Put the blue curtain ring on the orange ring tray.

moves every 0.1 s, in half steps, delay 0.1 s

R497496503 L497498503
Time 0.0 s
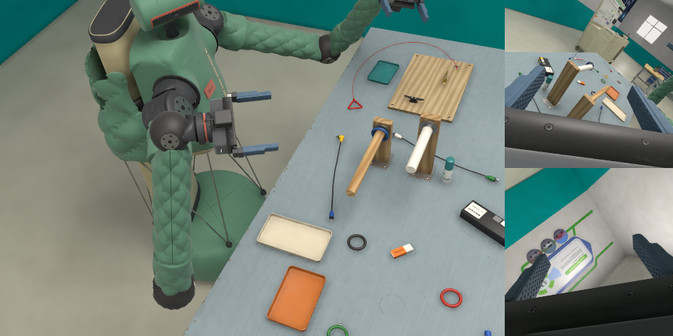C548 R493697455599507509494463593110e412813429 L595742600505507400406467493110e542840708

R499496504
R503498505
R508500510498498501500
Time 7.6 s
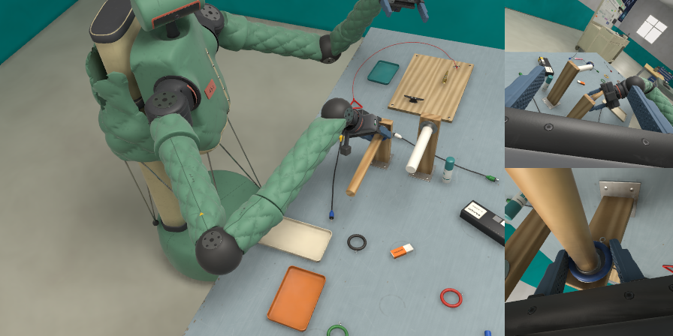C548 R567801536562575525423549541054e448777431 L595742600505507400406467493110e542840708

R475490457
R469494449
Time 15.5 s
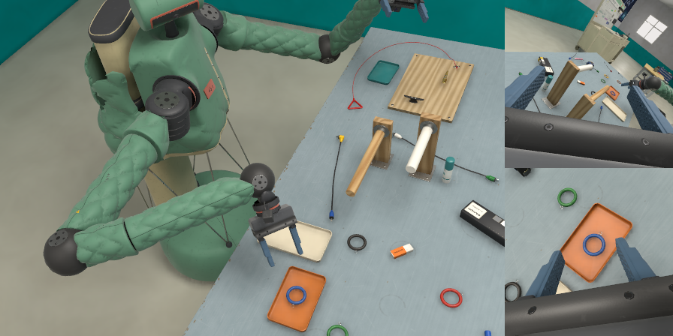C548 R490799434524576440407501463069e356768433 L595742600505507400406467493110e542840708

done
